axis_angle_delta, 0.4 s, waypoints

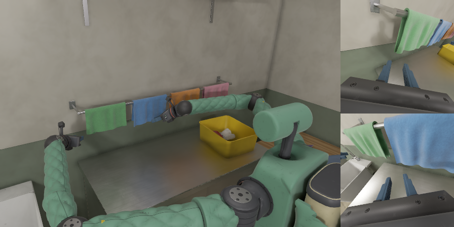R 850 47 298, 74 45 -50, 48 -87 -6, 32. L 941 484 280, 62 -71 -34, -75 -66 0, 32. Base. Camera -270 881 948, 70 -59 -40, -64 -77 3

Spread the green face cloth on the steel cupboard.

right position: 5.4 7.7 -0.4; rotation: 0.18 -0.85 0.49 11.9
left position: 0.5 -0.8 -0.1
